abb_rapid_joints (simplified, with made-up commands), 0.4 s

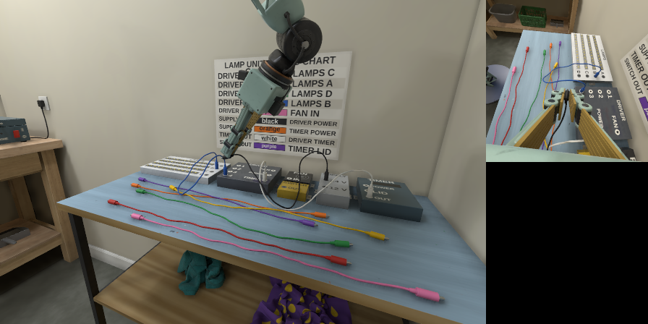R joints 37 50 82 33 69 42, 785 -358 999, 11 56 -82, 99 -14 3, 12. Torso joints 145. Camera 185 -648 1155, 89 36 -29, 38 -92 0
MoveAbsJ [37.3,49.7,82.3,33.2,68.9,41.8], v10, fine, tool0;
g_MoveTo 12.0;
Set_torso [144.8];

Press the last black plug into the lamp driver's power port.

MoveAbsJ [28.1,43.6,80.2,7.9,56.1,62.0], v300, fine, tool0;
g_MoveTo 0.3;
